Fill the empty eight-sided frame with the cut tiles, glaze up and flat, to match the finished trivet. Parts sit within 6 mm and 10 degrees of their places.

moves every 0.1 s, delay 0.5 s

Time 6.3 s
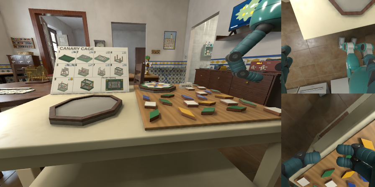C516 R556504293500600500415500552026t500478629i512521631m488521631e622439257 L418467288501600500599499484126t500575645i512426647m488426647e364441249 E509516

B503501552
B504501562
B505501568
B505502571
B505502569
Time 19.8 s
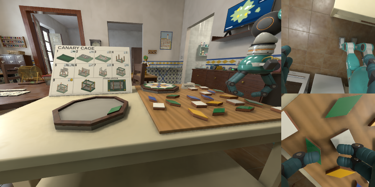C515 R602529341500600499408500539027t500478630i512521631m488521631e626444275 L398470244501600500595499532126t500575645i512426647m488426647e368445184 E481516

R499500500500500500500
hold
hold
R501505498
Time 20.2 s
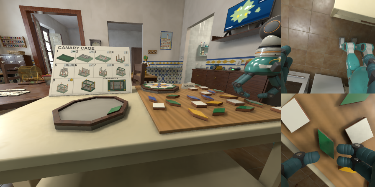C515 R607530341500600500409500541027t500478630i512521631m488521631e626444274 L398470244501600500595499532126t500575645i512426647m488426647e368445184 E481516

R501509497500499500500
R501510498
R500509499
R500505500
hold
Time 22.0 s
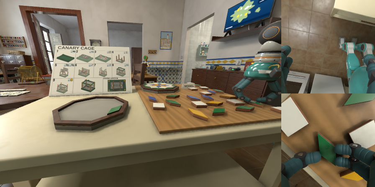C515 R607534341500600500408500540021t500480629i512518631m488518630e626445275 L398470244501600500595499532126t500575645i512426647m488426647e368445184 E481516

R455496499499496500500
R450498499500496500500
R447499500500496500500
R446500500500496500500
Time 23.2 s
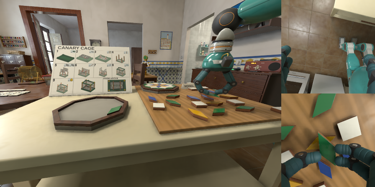C515 R560526340500600500404500527020t500480630i512518631m488518631e614449296 L398470244501600500595499532126t500575645i512426647m488426647e368445184 E481516

R447500500500496500500
R447500499500496500500
R447500499500496501500e455503520
R447499500500496501500
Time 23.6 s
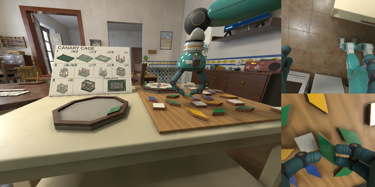C515 R539527340500600500403500522020t500480630i512518631m488518631e604451307 L398470244501600500595499532126t500575645i512426647m488426647e368445184 E481516

R448500500500496500500
R451501499500496500500
R456501499501496500500
R463502499501496501500
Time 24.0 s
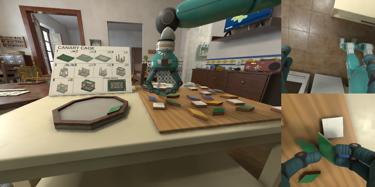C515 R513526340500600500401500516020t500480630i512518631m488518631e581453320 L398470244501600500595499532126t500575645i512426647m488426647e368445184 E481516

R472504500500497501500e472503502
R481506500500498500500
R489505500500498500500
R495503500
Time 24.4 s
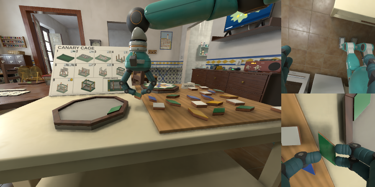C515 R491526340500600500400500510020t500480630i512518631m488518631e561456325 L398470244501600500595499532126t500575645i512426647m488426647e368445184 E481516

hold
hold
hold
R500502500497500504500
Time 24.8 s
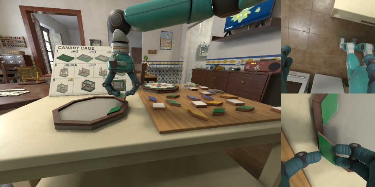C515 R480529340500600500400500506020t500480630i512518631m488518631e552458325 L398470244501600500595499532126t500575645i512426647m488426647e368445184 E481516

R500506500494499507500
R500509500496499506500
R500510500
R501508500
R501505500
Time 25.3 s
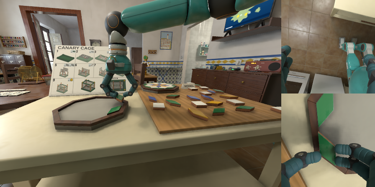C515 R480529340499600499400499505020t500480630i512518631m488518631e553458325 L398470244501600500595499532126t500575645i512426647m488426647e368445184 E481516

R501503500
hold
hold
R500497500
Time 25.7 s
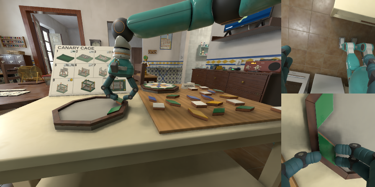C515 R479533340493600495400493504020t500480630i512518631m488518631e555462326 L398470244501600500595499532126t500575645i512426647m488426647e368445184 E481516

R500493500
R499489500
R499490499
R499494500
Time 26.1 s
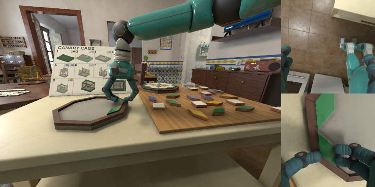C515 R480533340492600495400493504020t500480629i512518631m488518631e556462326 L398470244501600500595499532126t500575645i512426647m488426647e368445184 E481516

R500498500
Rt500505498m500494497
hold
R500500500500500499500
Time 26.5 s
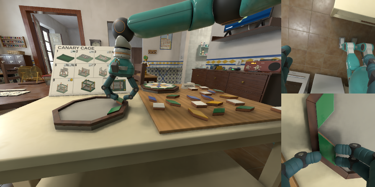C515 R480530340492600495400493504020t500480630i512518631m488518631e556460325 L398470244501600500595499532126t500575645i512426647m488426647e368445184 E481516

R500501500503501496500
R499504500505501493500
R499507500504500494500
R500510500e494500500
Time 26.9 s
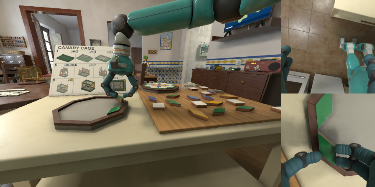C515 R479529340493600495400493504020t500480630i512518631m488518631e556460325 L398470244501600500595499532126t500575645i512426647m488426647e368445184 E481516

R501509500
R502505501
hold
hold
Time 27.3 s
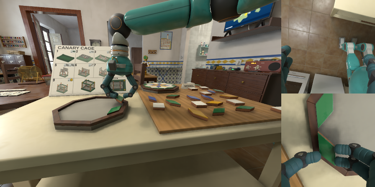C515 R479530340498600498400498504020t500480630i512517631m488517630e553459325 L398470244501600500595499532126t500575645i512426647m488426647e368445184 E481516

Rt500505497i500497499m500496498
Rt500502499i500499500m500499499
Rt500499500i500501500m500501500
Rt500497500i500502500m500502500
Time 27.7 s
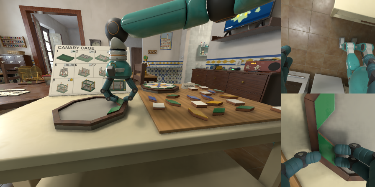C515 R480533340500600500400500504020t500480630i512517631m488517630e551460325 L398470244501600500595499532126t500575645i512426647m488426647e368445184 E481516

Rt500496500i500503500m500503500
Rt500497500
Ri500502500
Rm500501500
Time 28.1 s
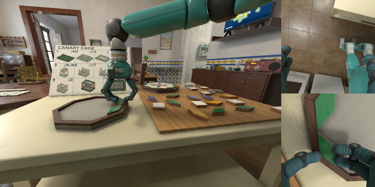C515 R480533340500600500400500504021t500480630i512518631m488518630e552460325 L398470244501600500595499532126t500575645i512426647m488426647e368445184 E481516

Rt500501500
R500493500
R502487500i500501500m500501500
R512487500500498500500
R525491500500497500500
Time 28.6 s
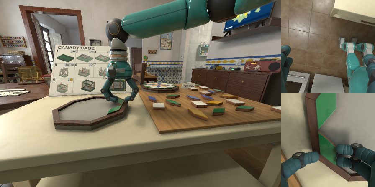C515 R480533340500600500400500504027t500477630i512521631m488521631e552460325 L398470244501600500595499532126t500575645i512426647m488426647e368445184 E481516

R537494501500495500500
R544497501500493500500e543492494
R550499501500493500500
R552500501500493500500
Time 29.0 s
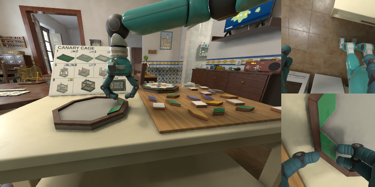C515 R481530340500600500400500504027t500478630i512521631m488521631e552458325 L398470244501600500595499532126t500575645i512426647m488426647e368445184 E481516

R552501501500492500500
R549501501500492500500
R542502501500493499500
R534503501500493499500
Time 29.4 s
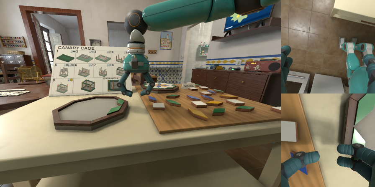C515 R500528340500600500400500494027t500478630i512522631m488522631e572455323 L398470244501600500595499532126t500575645i512426647m488426647e368445184 E481516

R525504501500494500500
R517504501500496500500e512497492
R508503500
R502501500
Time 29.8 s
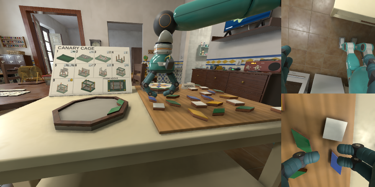C515 R521528341500600500401500483027t500478630i512522631m488522631e590454316 L398471244501600500595499532126t500575645i512426647m488426647e368445184 E481516

hold
hold
R500506500500499500500
R500511499500498500500
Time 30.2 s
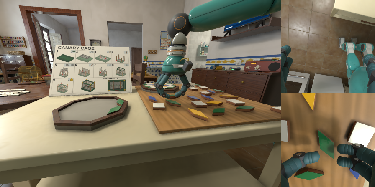C515 R529530341500600500403500477027t500478630i512522631m488522631e596454312 L398470244501600500595499532126t500575645i512426647m488426647e368445184 E481516

R500511500
R499509500
hold
hold
hold
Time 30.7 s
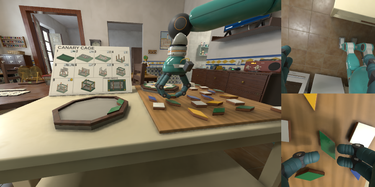C516 R533533346500600500403500476027t500478630i512522631m488522631e600456318 L402472250501600500595499532126t500575645i512426647m488426647e372447190 E481516

Rt500505500i500495500m500495500
hold
Ri500495500m500495500
Rt500499499i500499499m500500499
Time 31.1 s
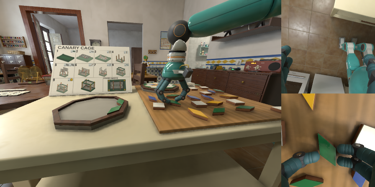C516 R533536346500600500403500475027t500478630i512522631m488522631e600457318 L402472250501600500595499532126t500575645i512426647m488426647e372447190 E481516

Rt500501498i500499499m500499499
Rt500502498i500498499m500498499
R500497500i500498499m500498499
R500490500t500504499i500496499m500496499
R495485501500499500500t500504498
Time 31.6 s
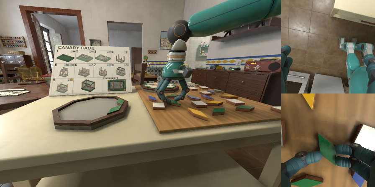C516 R533536346500600500403500475021t500480630i512518631m488518631e600457318 L402472250501600500595499532126t500575645i512426647m488426647e372447190 E481516

R487484502500497500500t500505497i500495498m500495498
R476487504499495500500t500506497
R467491506500492500500
R460495507500491500500e464501517
R456498508500491500500e458502517
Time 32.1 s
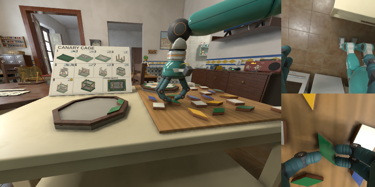C516 R533533346500600500403500475021t500480630i512518631m488518630e600456318 L402472250501600500595499532126t500575645i512426647m488426647e372447190 E481516

R453499508500491500500e456503515
R452500508500491500500e454506513
R452500509501491500500e453506510
R453500509501491500500e453506507
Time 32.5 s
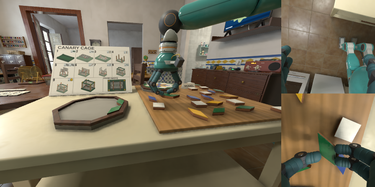C516 R522529348500600500406500466020t500480630i512518631m488518630e589456324 L402472250501600500595499532126t500575645i512426647m488426647e372447190 E481516

R454499508501491501500e456503503
R456502507500490501500
R461502507500490500500
R467504506500491500500
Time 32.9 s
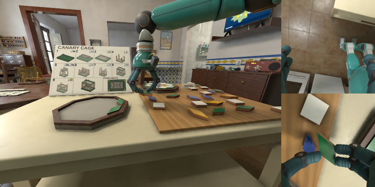C516 R501528352500600499411500454020t500480630i512518631m488518630e569458329 L402472250501600500595499532126t500575645i512426647m488426647e372447190 E481516

R475504505501492501500
R483505503501494501500
R490505502501496500500
hold
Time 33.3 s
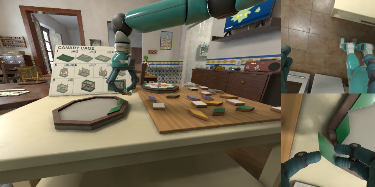C515 R478527350500600499419500442020t500480630i512518631m488518630e545459325 L398470244501600500595499532126t500575645i512426647m488426647e368445184 E481516

hold
hold
hold
R499502500
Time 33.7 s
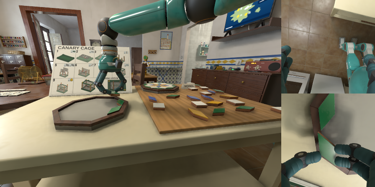C515 R469529352500600500425500434020t500480630i512518631m488518630e537461324 L398470244501600500595499532126t500575645i512426647m488426647e368445184 E481516

R499504499500501500500
R500507499
R500509500
R500509501
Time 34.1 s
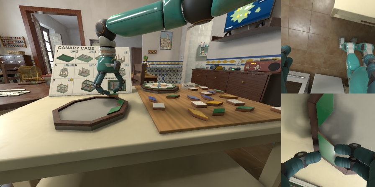C515 R468529352500600500426500433020t500480630i512518631m488518630e536462324 L398470244501600500595499532126t500575645i512426647m488426647e368445184 E481516

R501506502
hold
hold
hold
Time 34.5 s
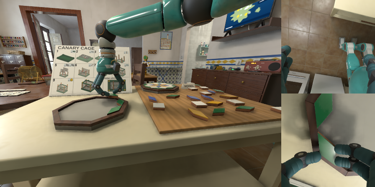C515 R467531352500600500425500433020t500480630i512518631m488518630e536463324 L398470244501600500595499532126t500575645i512426647m488426647e368445184 E481516

Rt500503499i500498499m500498499
Rt500500499i500499500m500499500
Rt500498500i500502500m500502500
Rt500497500i500503500m500503500
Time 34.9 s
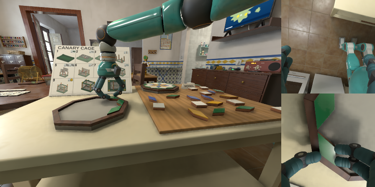C515 R468534352500600500425500433020t500480630i512518631m488518630e536464324 L398470244501600500595499532126t500575645i512426647m488426647e368445184 E481516

hold
Ri500502500
Rm500501500
hold
R500497500
R500490500
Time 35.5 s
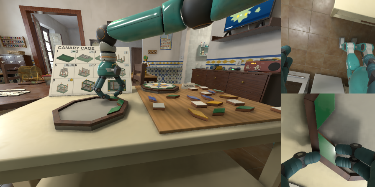C515 R468533352500600500425500433026t500478630i512520631m488520631e536464324 L398470244501600500595499532126t500575645i512426647m488426647e368445184 E481516

R507487498500499500500i500501500m500501500
R518489496500498500500e523489503
R530493494500496500500e535489504
R540496492499495500500e542492504
R547499490499494500500e548495502
R551500489500494500500e553494498
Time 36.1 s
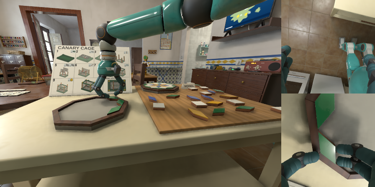C515 R468531352500600500426500433027t500477630i512521631m488521631e537462324 L398470244501600500595499532126t500575645i512426647m488426647e368445184 E481516

R553500488500493500500
R553500488499493499500
R553500489499494499500
R553500489500494500500
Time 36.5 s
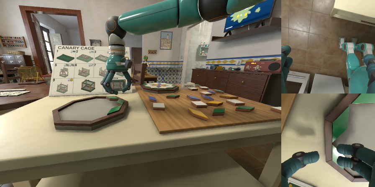C515 R482528349500600500430500429027t500477630i512522631m488522631e555459325 L398470244501600500595499532126t500575645i512426647m488426647e368445184 E481516

R553501489500493500500e549492480
R552500489500493500500e545490476
R553500489500494499500
R554501488499494499500
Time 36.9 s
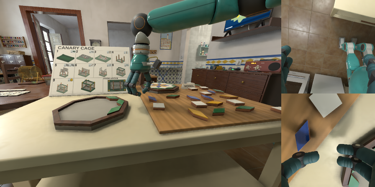C515 R504528344500600500437500422027t500477630i512522631m488522631e578456321 L398470244501600500595499532126t500575645i512426647m488426647e368445184 E481516

R553500488499493500500
R552500489500493500500
R552500489500494500500
R553501489500494499500
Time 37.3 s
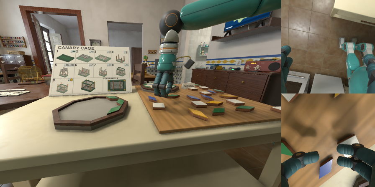C515 R527528339499600501445500416028t500477630i512522631m488522631e598453311 L398470244501600500595499532126t500575645i512426647m488426647e368445184 E481516

R552501489500494499500
R550501490500494500500
R544501491500493500500
R537502492500493500500
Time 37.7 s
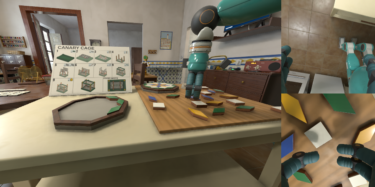C515 R550528334500600500454500411028t500477630i512522631m488522631e615449295 L398470244501600500595499532126t500575645i512426647m488426647e368445184 E481516

R529504494500494499500
R520504496500496499500
R512504498500497500500
R505502499500499500500
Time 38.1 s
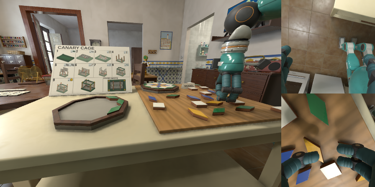C515 R572528329500600500462500408028t500477630i512522631m488522631e624445278 L398470244501600500595499532126t500575645i512426647m488426647e368445184 E481516

hold
hold
hold
R499505500
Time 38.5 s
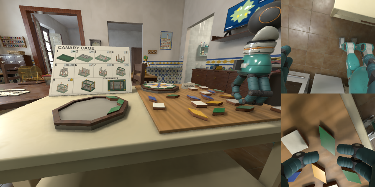C515 R584529327500600500470500405028t500477630i512522631m488522631e626443272 L398470244501600500595499532126t500575645i512426647m488426647e368445184 E481516

R499510499500499500500
R500511498
R500509499
R500505500
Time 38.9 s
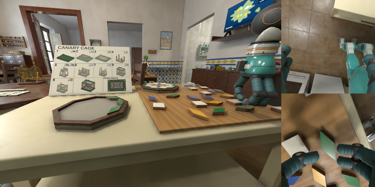C515 R584530326500600500470500405028t500477630i512522631m488522631e626443272 L398470244501600500595499532126t500575645i512426647m488426647e368445184 E481516

hold
hold
Rt500505500i500495500m500496500
Rt500506500m500495500
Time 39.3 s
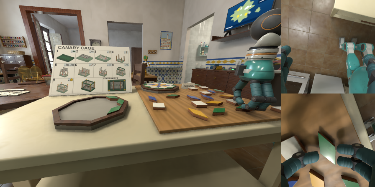C515 R584534326500600500471500404028t500477630i512522631m488522631e626443273 L398470244501600500595499532126t500575645i512426647m488426647e368445184 E481516

Ri500495500m500495500
Rt500499499i500499499m500500499
Rt500501498i500498498m500498498
Rt500502497i500497498
R500499500t500503498m500498499
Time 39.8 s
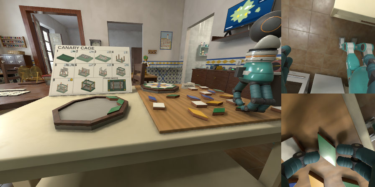C515 R584534326500600500471500404024t500479630i512520631m488520631e626443273 L398470244501600500595499532126t500575645i512426647m488426647e368445184 E481516

R500494500m500498500
R498488500
R490484502t500503499i500497499m500498500
R479484504500499500500t500504499i500496499m500497499
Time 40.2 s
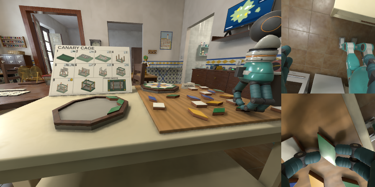C515 R584534326500600500471500404021t500480629i512518630m488519630e626443273 L398470244501600500595499532126t500575645i512426647m488426647e368445184 E481516

R468489506500498500500t500505499m500496499
R460493508500497500500t500505498i500495498
R453497509
R450499509499498500500t500506497e478510541
